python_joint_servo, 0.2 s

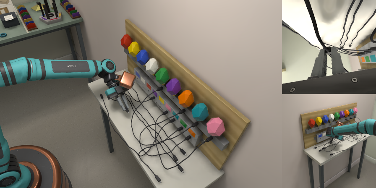R joints -24 8 105 -55 74 109, 735 103 899, 33 -71 -62, 91 42 0, 11. Camera 682 -624 1761, 13 68 -72, 98 -18 0
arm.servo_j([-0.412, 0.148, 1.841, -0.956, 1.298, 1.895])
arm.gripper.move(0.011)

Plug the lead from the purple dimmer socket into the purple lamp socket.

arm.servo_j([-0.404, 0.071, 1.824, -0.970, 1.214, 1.716])
arm.gripper.move(0.000)
